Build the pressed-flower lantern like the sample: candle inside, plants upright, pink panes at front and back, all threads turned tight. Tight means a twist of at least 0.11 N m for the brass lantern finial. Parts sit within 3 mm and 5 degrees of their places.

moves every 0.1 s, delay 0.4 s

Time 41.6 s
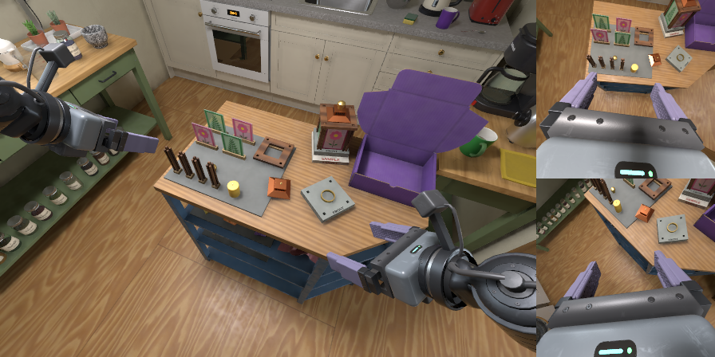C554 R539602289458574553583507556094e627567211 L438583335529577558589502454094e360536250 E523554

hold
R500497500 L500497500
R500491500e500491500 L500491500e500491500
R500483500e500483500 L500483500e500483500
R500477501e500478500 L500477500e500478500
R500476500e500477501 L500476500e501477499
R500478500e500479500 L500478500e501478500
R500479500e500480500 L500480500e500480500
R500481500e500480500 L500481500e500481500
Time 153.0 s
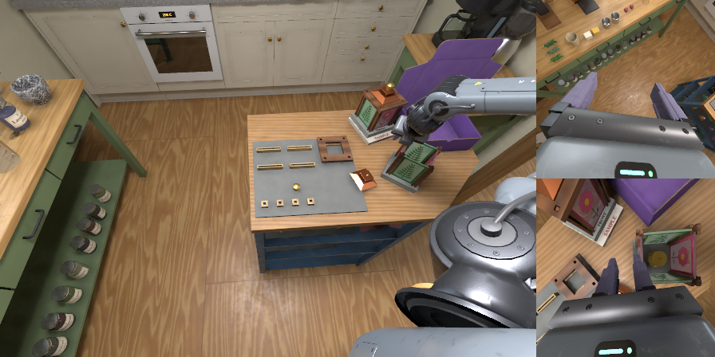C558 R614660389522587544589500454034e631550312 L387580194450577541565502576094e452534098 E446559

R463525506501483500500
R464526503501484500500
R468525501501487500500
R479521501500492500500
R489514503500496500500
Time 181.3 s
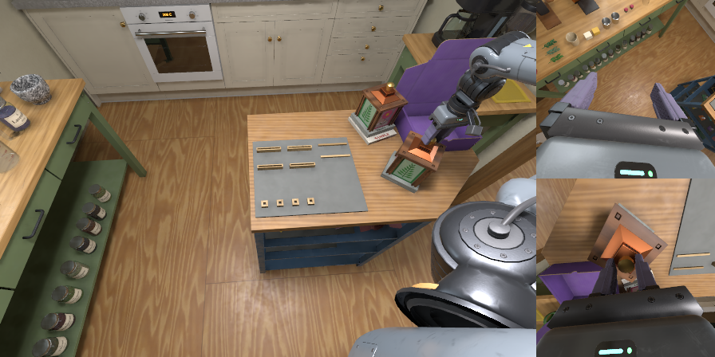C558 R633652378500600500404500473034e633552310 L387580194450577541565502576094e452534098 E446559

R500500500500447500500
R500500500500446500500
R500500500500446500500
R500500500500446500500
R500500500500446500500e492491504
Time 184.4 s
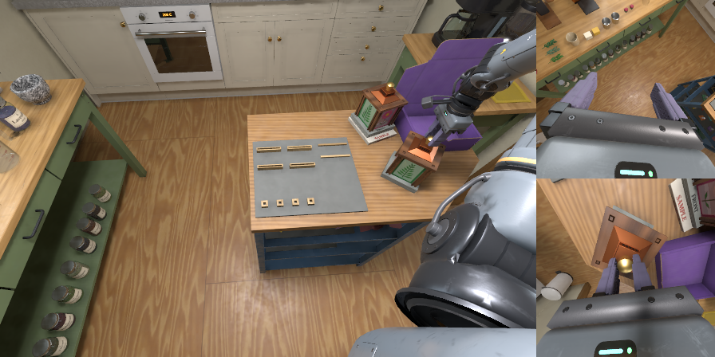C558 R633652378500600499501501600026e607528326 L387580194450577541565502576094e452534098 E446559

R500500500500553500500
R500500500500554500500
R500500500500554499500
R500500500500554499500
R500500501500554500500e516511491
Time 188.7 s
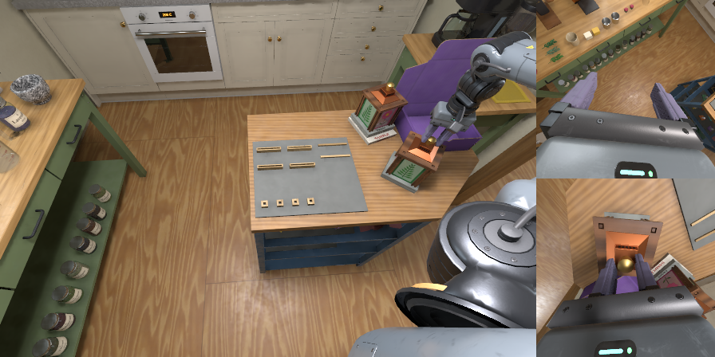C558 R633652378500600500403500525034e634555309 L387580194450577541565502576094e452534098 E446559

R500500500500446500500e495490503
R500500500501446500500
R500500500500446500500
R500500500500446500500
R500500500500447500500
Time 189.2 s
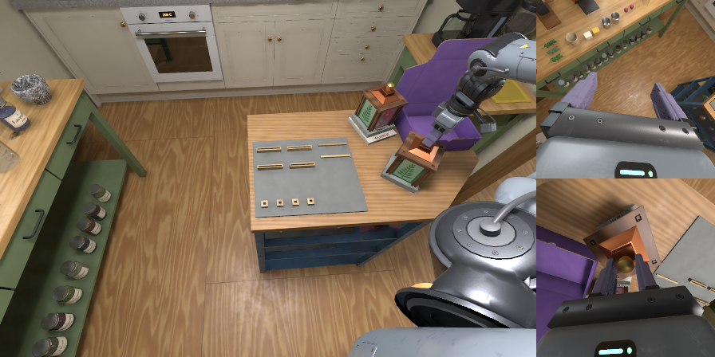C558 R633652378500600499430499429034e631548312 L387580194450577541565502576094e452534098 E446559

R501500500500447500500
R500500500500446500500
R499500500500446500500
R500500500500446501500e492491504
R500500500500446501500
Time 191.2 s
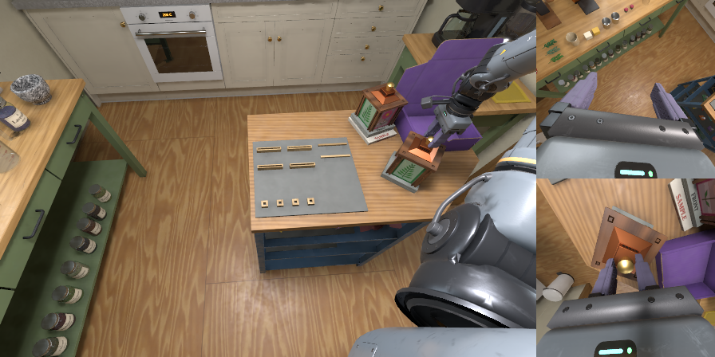C558 R633652378500600500502500600034e607528326 L387580194450577541565502576094e452534098 E446559

hold
hold
hold
hold
hold
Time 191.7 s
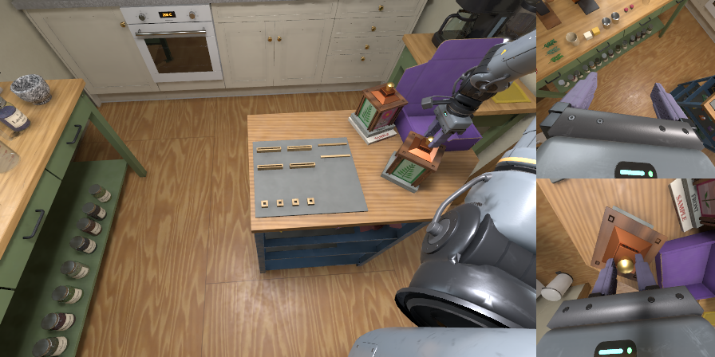C558 R633652378500600500501500600032e607528326 L387580194450577541565502576094e452534098 E446559

R500500500500513500504
R500500500500535500500
R500500500500549500500
R500500500500553500500
R500500500500554500500
R500500500500554499500
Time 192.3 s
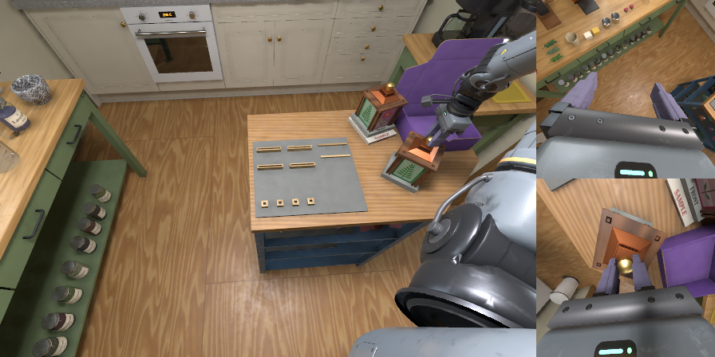C558 R633652378500600500517500599026e608528325 L387580194450577541565502576094e452534098 E446559

R500500500500554499500
R500500500500554500500e516511491
R500500500500554500500
R500500500500553500500
R500500500499553500500
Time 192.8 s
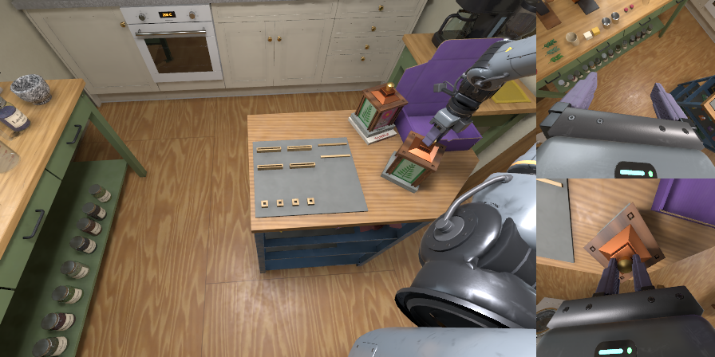C558 R633652378500600500593500537026e616531321 L387580194450577541565502576094e452534098 E446559

R500500500499554500500
R500500500500554500500
R500500500500554500500
R500500501500554500500
R500500500499554500500
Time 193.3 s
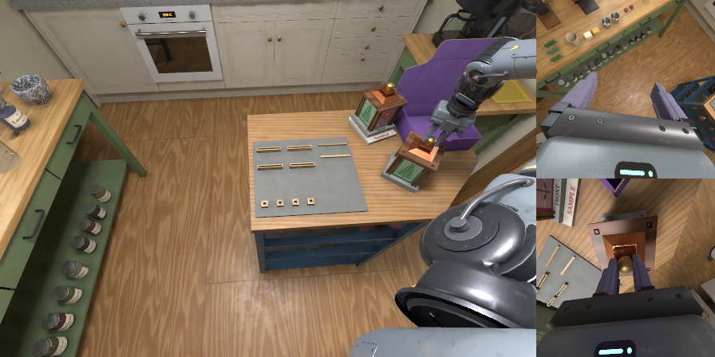C558 R633652378500600500579500439026e623537316 L387580194450577541565502576094e452534098 E446559

R500500500499554500500
R500500500500554500500e509515495
R500500500500554500500
R500500500500553500500
R500500500500554500500
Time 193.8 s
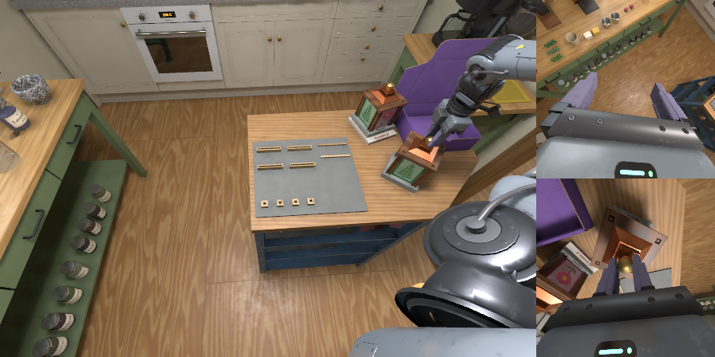C558 R633652378500600500487500401026e628543313 L387580194450577541565502576094e452534098 E446559

R500500500500554500500
R500500500500554500500
R500500500500554500500
R500500500500554500500e505515496
R500500500500554500500
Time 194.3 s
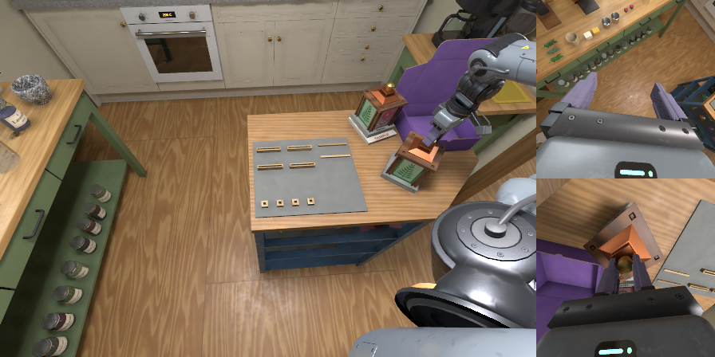C558 R633653378500600500408500460026e632550311 L387580194450577541565502576094e452534098 E446559

R500500500500541500500
R500500500500519500500
hold
hold
R500500500500500500510
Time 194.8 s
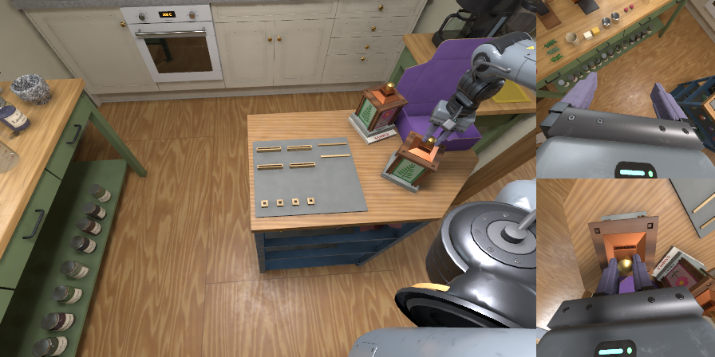C558 R633652378500600500418500557026e635557309 L387580194450577541565502576094e452534098 E446559

R500500500500500500508
hold
hold
R500500500500496500500
R500500500500477500500
R500500500500457501500
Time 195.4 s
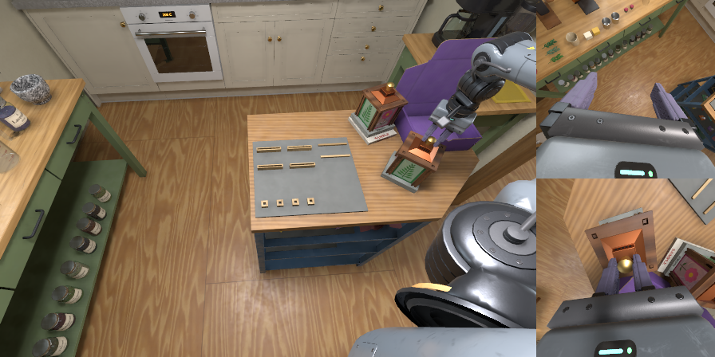C558 R633652378500600500423500564034e635558309 L387580194450577541565502576094e452534098 E446559

R500500500500448501500
R500500500500446500500
R500499500500446500500e496490503
R500499501500446500500
R500500500500446500500
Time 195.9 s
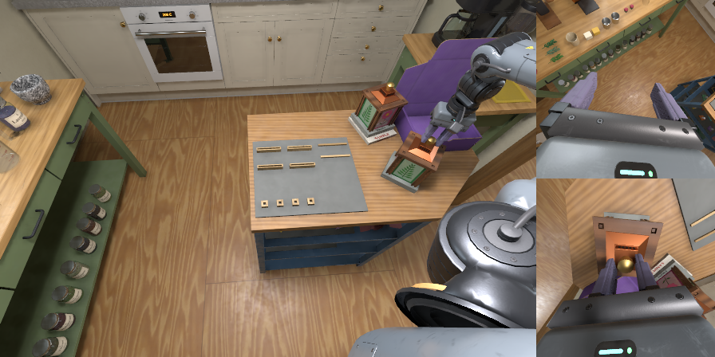C558 R633652378500600500403500525034e634556309 L387580194450577541565502576094e452534098 E446559

R500501500500446500500
R500500500500446500500
R500499500501446500500
R500500500501446500500
R500500500500446500500e494490504
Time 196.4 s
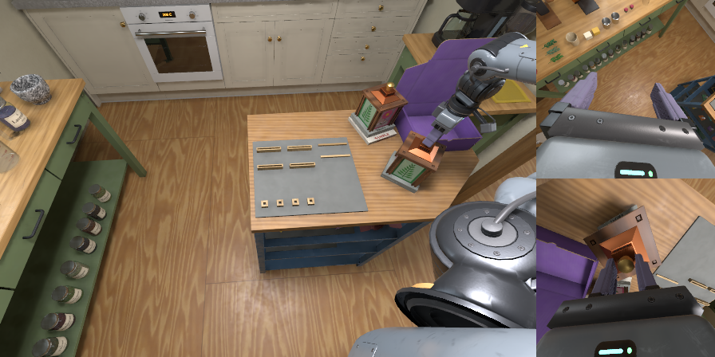C558 R633652378500600499423500436034e631549311 L387580194450577541565502576094e452534098 E446559

R500500500500447500500
R500500500500447500500
R500500500500446500500
R500500500500446500500
R500500500500446500500
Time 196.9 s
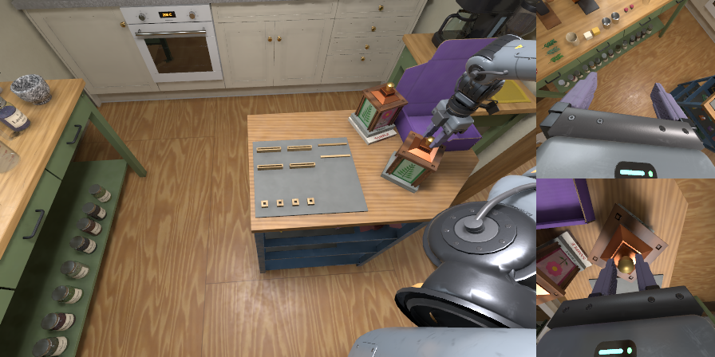C558 R633652378500600500516500401034e628542314 L387580194450577541565502576094e452534098 E446559

R500500500500446500500
R500500500500447500500
R500500500500447501500
R500500500500446501500e489493506
R501499500500446500500
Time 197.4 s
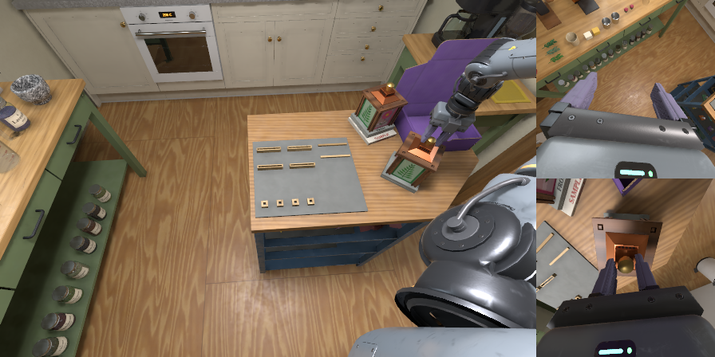C558 R633653378500600500593500463034e622536317 L387580194450577541565502576094e452534098 E446559

R500499500500446500500
R500500500500446500500
R500501500500446500500
R500500500500450501500
R500500500500470501500
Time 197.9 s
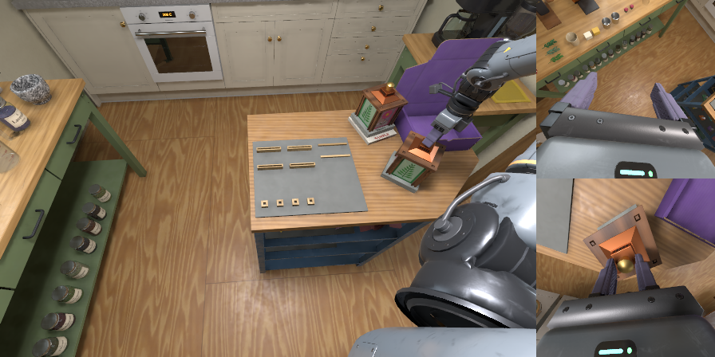C558 R633652378500600500572500569034e615531321 L387580194450577541565502576094e452534098 E446559

R500500500500490500500
R500500500
R500500500500500500485
hold
hold
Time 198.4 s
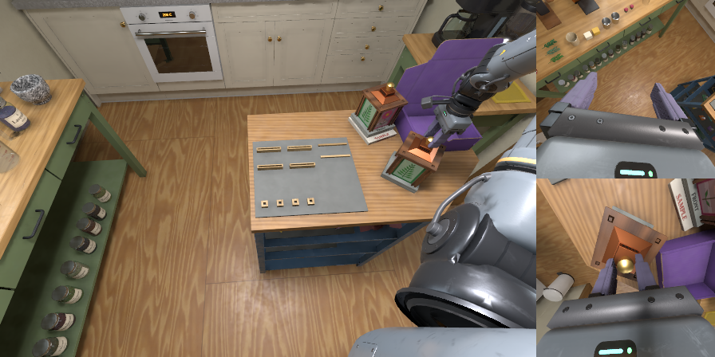C558 R633652378500600499502501600034e607528326 L387580194450577541565502576094e452534098 E446559

hold
hold
hold
R500500500500504500500
R500500500500524500504
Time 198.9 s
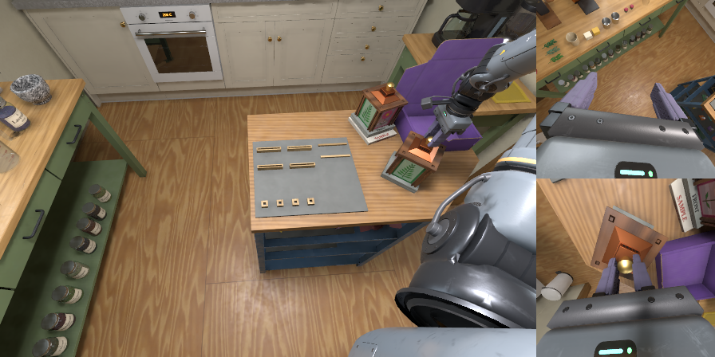C558 R633652378500600499501501600026e607528326 L387580194450577541565502576094e452534098 E446559

R500500500500544500500e516504490
R500500500500552499500
R500500500500553499500
R500500500500554500500
R501500500500554500500
R501500500500554499500
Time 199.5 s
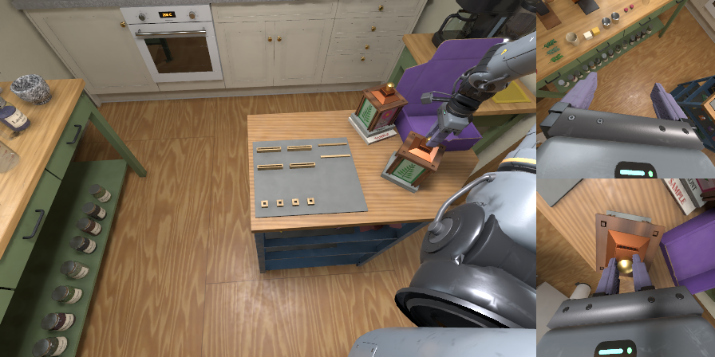C558 R633652378500600500536501593026e610529324 L387580194450577541565502576094e452534098 E446559

R500500500500554499500
R500500500500554500500
R500500500500554500500
R500500500500553500500e513513493
R500500500500554500500
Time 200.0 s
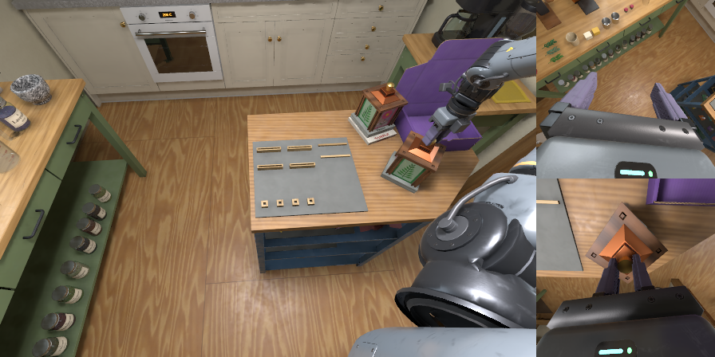C558 R633653378500600500599500517026e618533319 L387580194450577541565502576094e452534098 E446559

R500500500499554500500
R500500501499554500500
R500500500500554500500
R500500500500554500500
R500500500499553500500
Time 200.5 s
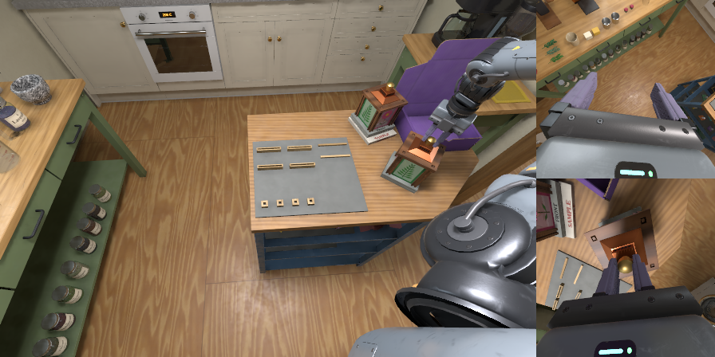C558 R633653378500600500565500424026e625539315 L387580194450577541565502576094e452534098 E446559

R500500500499554500500
R500500500500554500500e508515495
R500500500500554500500
R500500500500554500500
R500500500500554500500
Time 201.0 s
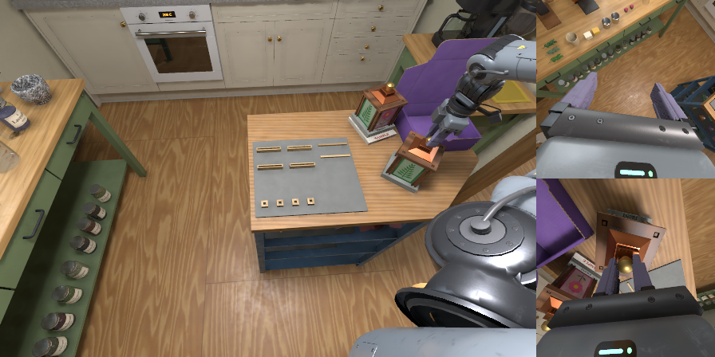C558 R633653378500600500468500405026e630546312 L387580194450577541565502576094e452534098 E446559

R500500500500554500500
R500500500500554500500
R500500500500554501500
R500500500500550501500e504515497
R500500500500531500500
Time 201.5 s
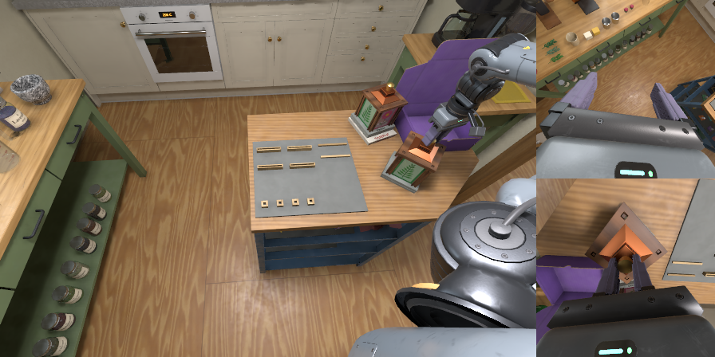C558 R633653378500600500402500480026e633553310 L387580194450577541565502576094e452534098 E446559

hold
hold
R500500500500500500500
hold
R500500500500500500510
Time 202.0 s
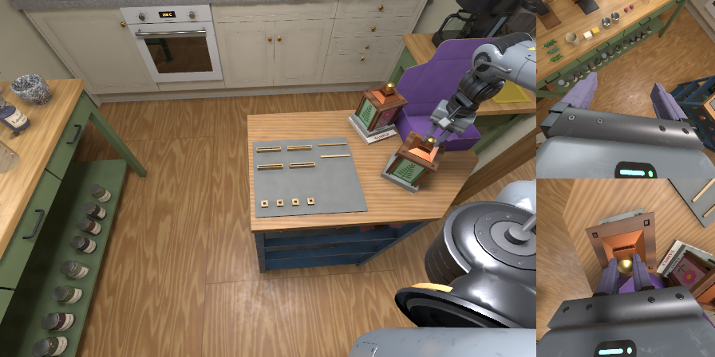C558 R633653378500600500423500563026e635559309 L387580194450577541565502576094e452534098 E446559

R500500500500500500508
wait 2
R500500501500496501500
R500500501500477501500
R500500500500457500500
R499500500500448500500
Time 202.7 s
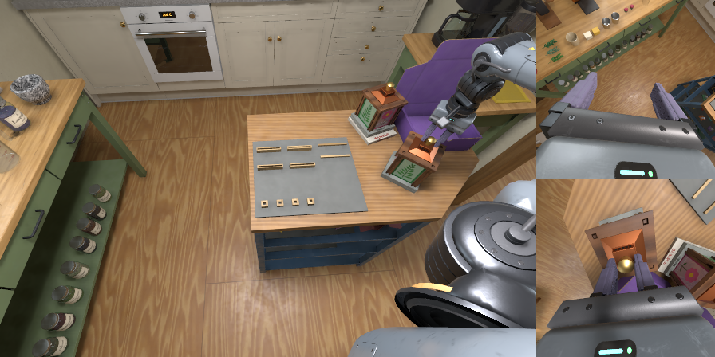C558 R633653378500600500423500564036e635559309 L387580194450577541565502576094e452534098 E446559

R499500500500446500500
R500500500500446500500
R500500500500446500500
R500499500500446500500e496490502
R500500500500446500500
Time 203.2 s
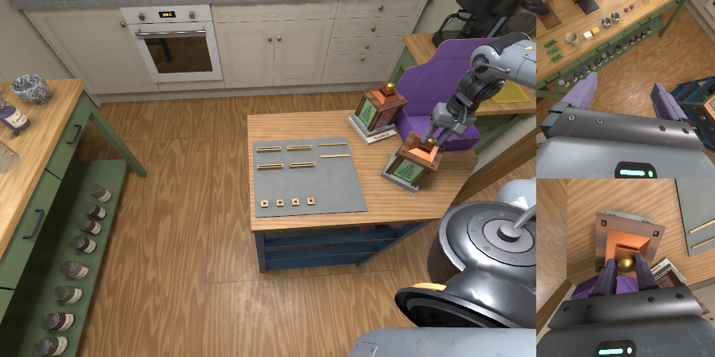C558 R633653378500600500401500515034e634555310 L387580194450577541565502576094e452534098 E446559

R500500500500446501500
R500500500500446501500
R501500500501446500500
R500500500501446500500
R500499500500446500500
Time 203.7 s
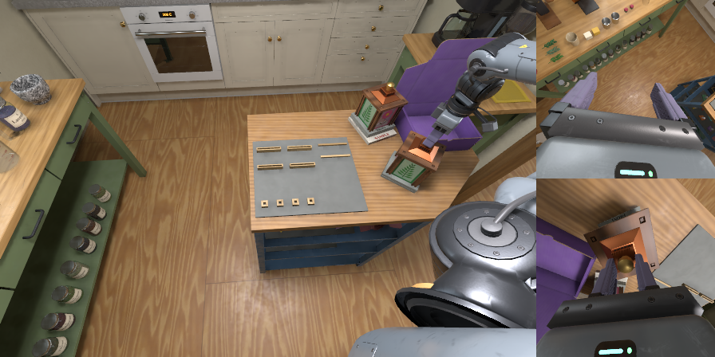C558 R633652378500600499437500422034e631548312 L387580194450577541565502576094e452534098 E446559

R500499500500446500500
R500500500500447500500e492490505
R500501500500447500500
R500501500500446500500
R500500500500446500500
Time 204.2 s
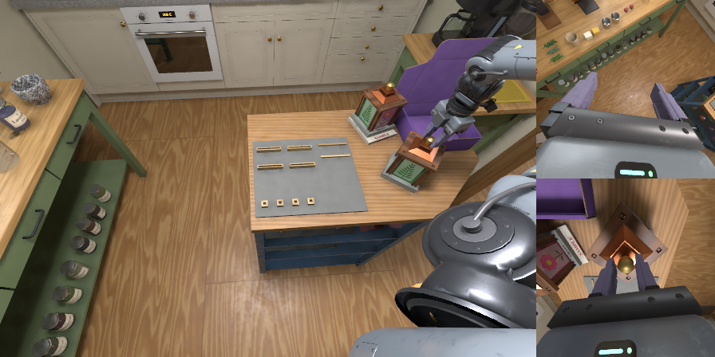C558 R633652378500600500536500407034e626541314 L387580194450577541565502576094e452534098 E446559

R500499500500446501500
R500499500500446501500
R500500500501446500500
R500500500501447500500e489493506
R500500500500447500500
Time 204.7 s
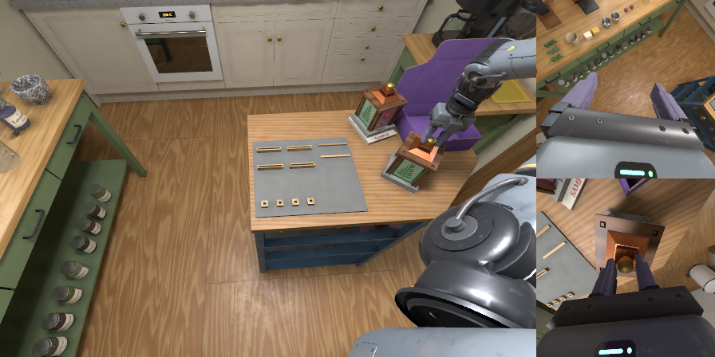C558 R633653378500600499596500473034e621535318 L387580194450577541565502576094e452534098 E446559

R500500500500446500500
R500500500500446500500
R500500500500450500500
R500500500500469500500
hold
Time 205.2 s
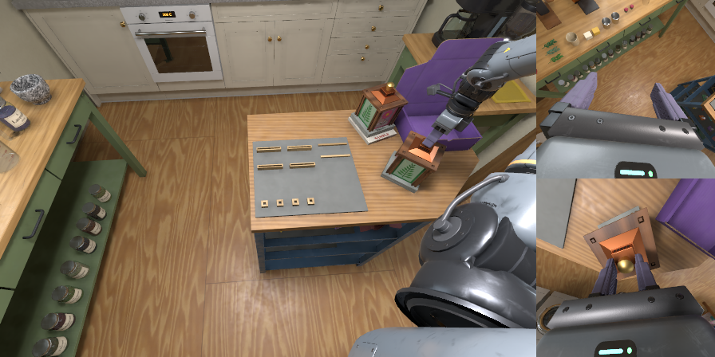C558 R633652378500600500565500576034e613530322 L387580194450577541565502576094e452534098 E446559

hold
R500500500500500500482
hold
hold
hold
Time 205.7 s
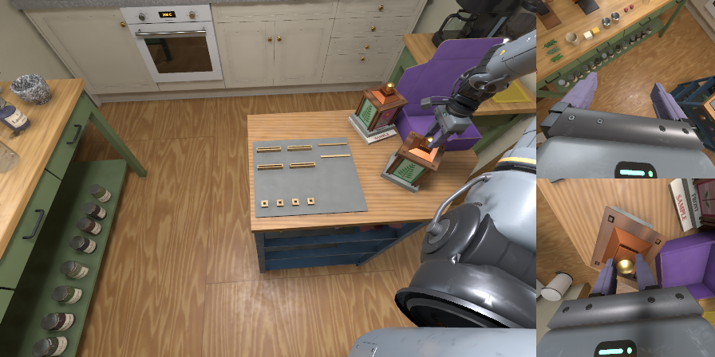C558 R633653378500600500501500600034e607528326 L387580194450577541565502576094e452534098 E446559

hold
hold
R501500500500504500500
R501500500500523500500
R500500500500544500500
R500500500500552500500e518506490
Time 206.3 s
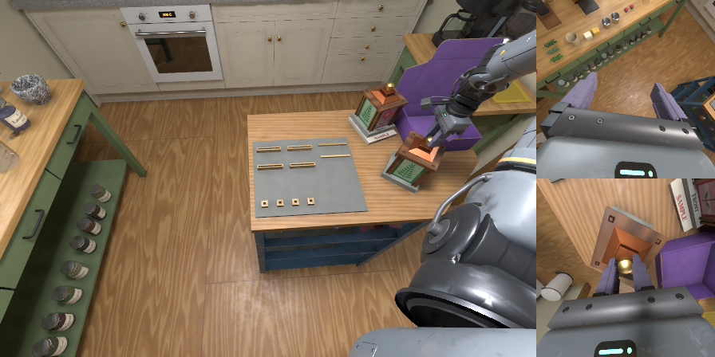C558 R633653378500600500501500600026e607528326 L387580194450577541565502576094e452534098 E446559

R500500500500553500500
R500500500500554500500
R500500500500554500500
R500500500500554500500
R500500500500554500500
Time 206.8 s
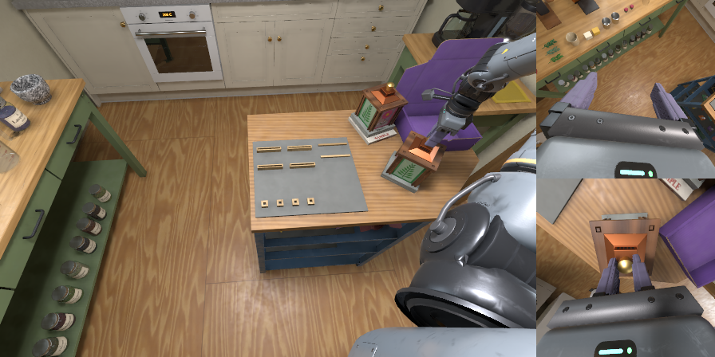C558 R633653378500600500554500584026e612530323 L387580194450577541565502576094e452534098 E446559

R500500500500554500500
R500500500500554500500
R500500500500554500500e513513492
R500500500500554500500
R500500501500553500500
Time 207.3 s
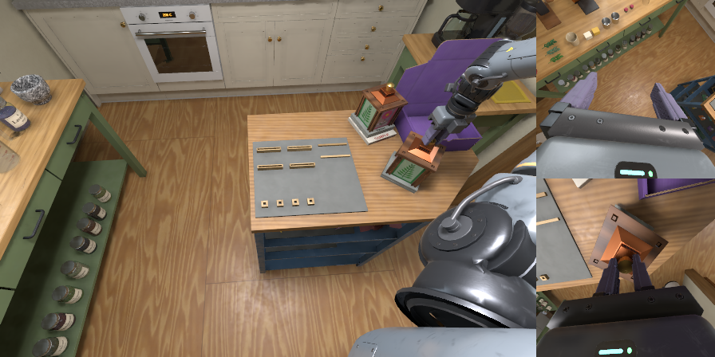C558 R633653378500600500600500496026e620535318 L387580194450577541565502576094e452534098 E446559

R500500501500553500500
R500500500500554500500
R500500500500554500500
R500500500500554500500
R500500500500554500500
